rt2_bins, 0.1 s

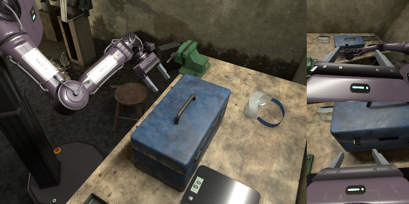R 575 -194 155, 51 -51 -69, -71 -71 0, 90. L 402 31 501, 28 -89 -35, -92 -35 16, 110. Camera 362 -947 786, 17 71 -69, 97 -24 -1

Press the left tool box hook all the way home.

0 122 134 134 128 128 128 1 128 128 128 128 128 128 0
